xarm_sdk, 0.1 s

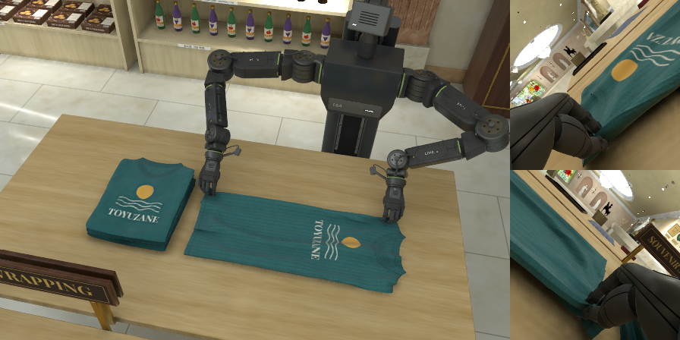R 536 -418 825, 27 2 -96, 96 7 27, 0, tips 14 32 105, 18 43 106, 2 41 105, -11 38 102, -23 40 92. L 487 174 826, 27 2 -96, -96 -7 -27, 0, tips 13 -31 105, 18 -44 106, 1 -42 106, -11 -38 102, -23 -40 92. Base. Camera 1558 6 2055, -68 -18 -71, -27 96 1
right.set_servo_cartesian([535.7, -418.5, 825.1, 164.3, 0.1, 94.2])
right.set_gripper_position(0)
right.move_thumb(13.5, 32.0, 104.9)
right.move_index(18.3, 43.0, 105.8)
right.move_middle(1.6, 40.6, 105.0)
right.move_ring(-10.8, 38.5, 102.4)
right.move_little(-23.5, 40.3, 92.0)
left.set_servo_cartesian([487.2, 174.3, 826.0, -164.4, -0.2, -85.8])
left.set_gripper_position(0)
left.move_thumb(12.6, -30.8, 105.2)
left.move_index(18.1, -43.5, 105.9)
left.move_middle(1.3, -42.3, 105.5)
left.move_ring(-10.9, -38.4, 101.8)
left.move_little(-23.5, -40.0, 92.1)
base.move(0.0, 0.0, 0.0)

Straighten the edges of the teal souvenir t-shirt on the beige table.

right.set_servo_cartesian([526.7, -419.6, 825.6, 165.2, -0.1, 94.2])
right.move_thumb(17.8, 68.1, 83.6)
right.move_index(15.1, 20.2, 93.5)
right.move_middle(4.3, 31.1, 99.8)
right.move_ring(-10.8, 38.4, 102.3)
right.move_little(-23.3, 41.1, 92.0)
left.set_servo_cartesian([479.5, 174.8, 825.4, -165.1, -0.3, -85.3])
left.move_thumb(17.5, -69.2, 83.3)
left.move_index(15.4, -22.3, 95.6)
left.move_middle(4.4, -31.7, 99.2)
left.move_ring(-10.8, -39.0, 102.1)
left.move_little(-23.4, -40.6, 92.0)
base.move(0.1, 0.0, 0.0)
